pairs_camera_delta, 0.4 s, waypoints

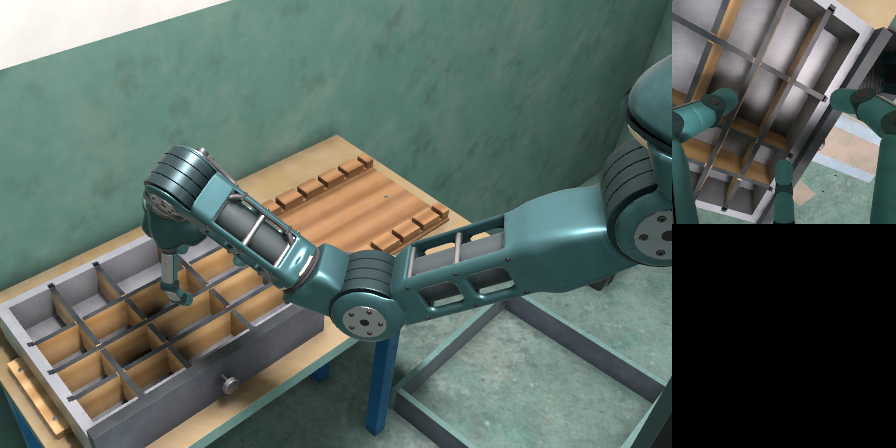R -193 61 1029, 13 64 76, 66 52 -54, 90, tips 0 -54 153, 46 27 152, -46 26 152. Base. Camera 895, 5 -76 -65

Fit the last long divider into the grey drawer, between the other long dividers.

done
